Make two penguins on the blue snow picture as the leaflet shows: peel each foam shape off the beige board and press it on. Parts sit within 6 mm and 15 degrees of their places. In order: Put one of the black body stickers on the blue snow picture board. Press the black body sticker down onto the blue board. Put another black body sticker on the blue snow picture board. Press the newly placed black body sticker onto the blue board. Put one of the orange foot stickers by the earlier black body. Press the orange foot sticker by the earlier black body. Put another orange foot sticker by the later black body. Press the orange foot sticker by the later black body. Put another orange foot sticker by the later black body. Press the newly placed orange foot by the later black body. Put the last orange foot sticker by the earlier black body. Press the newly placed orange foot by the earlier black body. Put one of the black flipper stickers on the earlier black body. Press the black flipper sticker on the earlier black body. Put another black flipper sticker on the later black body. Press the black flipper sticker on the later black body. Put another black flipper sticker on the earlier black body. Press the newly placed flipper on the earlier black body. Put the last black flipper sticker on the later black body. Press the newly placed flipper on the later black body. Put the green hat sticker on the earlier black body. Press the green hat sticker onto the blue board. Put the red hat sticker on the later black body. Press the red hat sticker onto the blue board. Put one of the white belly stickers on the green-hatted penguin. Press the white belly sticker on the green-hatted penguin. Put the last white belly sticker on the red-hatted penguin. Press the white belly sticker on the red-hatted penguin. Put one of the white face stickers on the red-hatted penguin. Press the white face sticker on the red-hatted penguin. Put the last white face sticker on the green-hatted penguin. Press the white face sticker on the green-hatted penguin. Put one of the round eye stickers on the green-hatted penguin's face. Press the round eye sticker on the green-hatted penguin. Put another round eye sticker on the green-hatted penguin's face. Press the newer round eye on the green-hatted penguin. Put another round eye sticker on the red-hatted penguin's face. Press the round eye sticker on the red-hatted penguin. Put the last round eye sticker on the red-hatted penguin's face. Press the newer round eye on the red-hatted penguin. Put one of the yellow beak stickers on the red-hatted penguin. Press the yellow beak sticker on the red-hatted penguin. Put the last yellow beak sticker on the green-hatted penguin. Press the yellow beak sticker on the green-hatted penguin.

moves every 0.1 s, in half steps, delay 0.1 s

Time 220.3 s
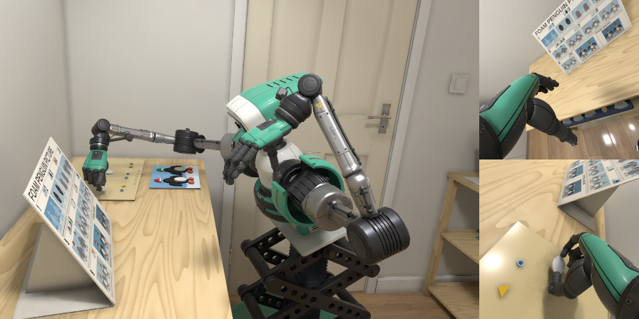C517 R389633575500600499513499401019t517524606i517571608m507544565r490541558l478541553e454604637 L512573458500600500595500531096t515512623i521394624m504394625r487393622l472396602e575590431

R585478567i500498500r500500502
R589482568i500497500m500500501
R588488567t500503499i500497499r499500500
R588492567t501504499i501496498m500500499
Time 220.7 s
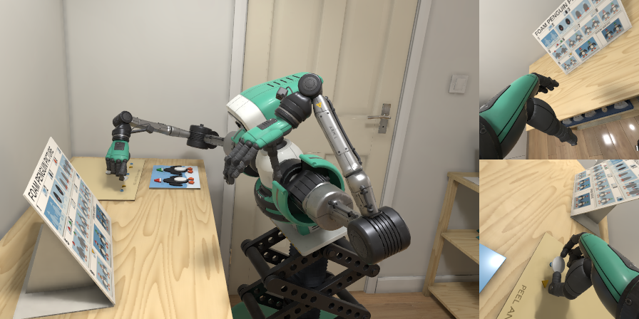C517 R406628588499600499513499401018t517524606i517571608m507544567r490541560l478541554e467602656 L512573459500600500595500531096t515512623i521394624m504394625r487393622l472396602e575590431

R588496570m500500498r500501498l501500499
R588498570i501496499m500500497r500501498
R589504568m500501498r500501498l500501498
R584510565
